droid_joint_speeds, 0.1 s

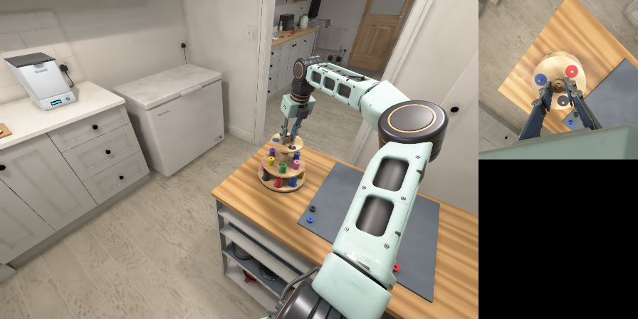R joints -123 -62 -104 68 -60 79 3, 630 -243 1103, 17 0 -99, 7 -100 1, 29. Torso joints 438. Base. Camera 2 114 1583, 73 -18 -65, -24 -97 0

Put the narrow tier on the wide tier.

[0.02, -0.06, -0.04, 0.09, -0.05, -0.11, 0.04, 0.83, 0.000, 0.000, 0.000, 0.00]
